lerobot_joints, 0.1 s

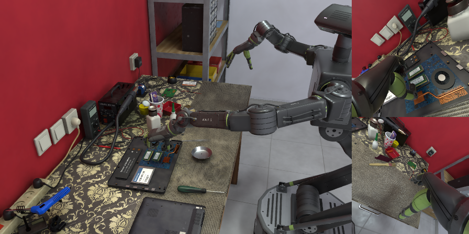R joints 79 56 -50 125 68 -101 58, 439 -226 219, 0 0 -100, 100 0 0, 96, tips 15 -12 123, 21 106 124, 4 106 125, -13 107 122, -28 104 102. L joints 93 42 -111 61 72 -33 40, 702 346 49, 17 2 -99, -98 -6 -17, 28, tips 16 -17 107, 16 -76 108, 6 -43 74, -10 -40 66, -21 -39 60. Torso joints 291. Camera 285 1382 880, 26 -82 -52, -96 -29 -2
{"right_j1.pos": 78.6, "right_j2.pos": 56.4, "right_j3.pos": -50.3, "right_j4.pos": 125.3, "right_j5.pos": 67.9, "right_j6.pos": -101.3, "right_j7.pos": 57.7, "right_grip.pos": 100, "right_thumb_x.pos": 15.0, "right_thumb_y.pos": -12.0, "right_thumb_z.pos": 123.1, "right_index_x.pos": 21.1, "right_index_y.pos": 105.7, "right_index_z.pos": 124.2, "right_middle_x.pos": 4.0, "right_middle_y.pos": 106.3, "right_middle_z.pos": 125.3, "right_ring_x.pos": -12.5, "right_ring_y.pos": 106.7, "right_ring_z.pos": 121.6, "right_little_x.pos": -28.1, "right_little_y.pos": 104.4, "right_little_z.pos": 102.2, "left_j1.pos": 92.6, "left_j2.pos": 41.9, "left_j3.pos": -111.1, "left_j4.pos": 61.3, "left_j5.pos": 72.1, "left_j6.pos": -33.0, "left_j7.pos": 39.7, "left_grip.pos": 29, "left_thumb_x.pos": 15.8, "left_thumb_y.pos": -17.0, "left_thumb_z.pos": 106.8, "left_index_x.pos": 16.1, "left_index_y.pos": -76.0, "left_index_z.pos": 107.5, "left_middle_x.pos": 6.5, "left_middle_y.pos": -43.3, "left_middle_z.pos": 74.2, "left_ring_x.pos": -9.8, "left_ring_y.pos": -40.0, "left_ring_z.pos": 66.0, "left_little_x.pos": -21.0, "left_little_y.pos": -39.1, "left_little_z.pos": 59.8, "t1.pos": 290.8}

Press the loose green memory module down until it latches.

{"right_j1.pos": 78.6, "right_j2.pos": 56.4, "right_j3.pos": -50.3, "right_j4.pos": 125.3, "right_j5.pos": 67.9, "right_j6.pos": -101.3, "right_j7.pos": 57.7, "right_grip.pos": 100, "right_thumb_x.pos": 14.9, "right_thumb_y.pos": -12.0, "right_thumb_z.pos": 123.1, "right_index_x.pos": 21.1, "right_index_y.pos": 105.6, "right_index_z.pos": 124.3, "right_middle_x.pos": 3.9, "right_middle_y.pos": 106.3, "right_middle_z.pos": 125.3, "right_ring_x.pos": -12.6, "right_ring_y.pos": 106.7, "right_ring_z.pos": 121.6, "right_little_x.pos": -28.1, "right_little_y.pos": 104.3, "right_little_z.pos": 102.2, "left_j1.pos": 92.6, "left_j2.pos": 41.9, "left_j3.pos": -111.0, "left_j4.pos": 61.3, "left_j5.pos": 72.2, "left_j6.pos": -33.0, "left_j7.pos": 39.6, "left_grip.pos": 28, "left_thumb_x.pos": 15.9, "left_thumb_y.pos": -17.4, "left_thumb_z.pos": 106.7, "left_index_x.pos": 16.0, "left_index_y.pos": -75.9, "left_index_z.pos": 107.5, "left_middle_x.pos": 6.5, "left_middle_y.pos": -43.6, "left_middle_z.pos": 73.4, "left_ring_x.pos": -9.9, "left_ring_y.pos": -39.9, "left_ring_z.pos": 65.9, "left_little_x.pos": -20.7, "left_little_y.pos": -39.2, "left_little_z.pos": 59.9, "t1.pos": 290.9}
